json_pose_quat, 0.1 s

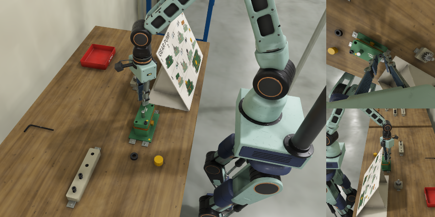R 459 -5 108, 0 0 -100, 69 -72 0, 22. Base. Camera 254 703 822, 12 -68 -72, -98 -21 3
{"arm": {"position": [0.459, -0.005, 0.108], "rotation": [0.000, 0.929, 0.371, 0.001], "gripper": 0.022}, "base": [0.000, 0.000, 0.000]}

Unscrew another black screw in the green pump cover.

{"arm": {"position": [0.459, -0.005, 0.102], "rotation": [0.001, 0.929, 0.371, 0.002]}}
